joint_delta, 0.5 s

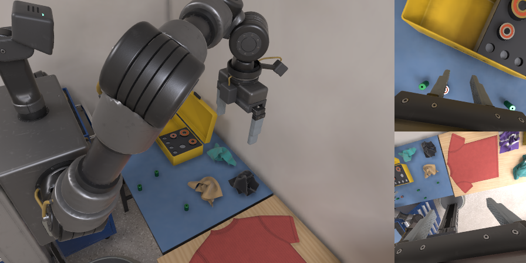R joints 161 22 -138 95 -80 61 140, 446 -281 656, 0 0 -100, 0 -100 0, 110. L joints 10 -7 37 109 -28 -100 0, 461 400 89, 28 5 -96, 20 -98 0, 45. Torso joints 846. Base. Camera 88 -672 1072, 41 64 -65, 85 -52 3

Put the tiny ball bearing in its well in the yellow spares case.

R499501501501501498502500 L446490505564618492405500 B500500500
